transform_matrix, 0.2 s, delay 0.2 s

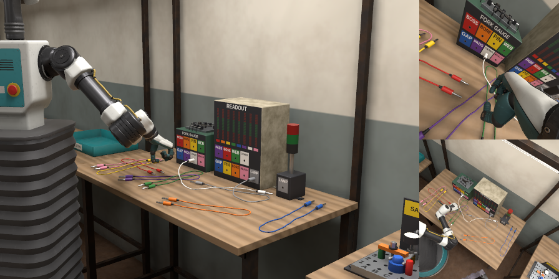R 317 -424 921, 4 5 -100, 67 -74 0, 12, tips 18 28 107, 17 66 108, 6 43 74, -10 40 66, -21 39 60. Base. Camera -1557 -954 1435, 96 17 -21, 17 -99 0
matrix: 0.742 0.669 0.044 0.317 0.667 -0.743 0.046 -0.424 0.064 -0.005 -0.998 0.921; gripper: 0.012; thumb: 0.018 0.028 0.107; index: 0.017 0.066 0.108; middle: 0.006 0.043 0.074; ring: -0.010 0.040 0.066; little: -0.021 0.039 0.060
base: 0.000 0.000 0.000

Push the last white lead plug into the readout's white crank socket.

matrix: 0.742 0.669 0.047 0.314 0.667 -0.743 0.052 -0.430 0.070 -0.007 -0.998 0.919; thumb: 0.018 0.027 0.106; index: 0.017 0.067 0.108
base: -0.029 -0.046 -0.144
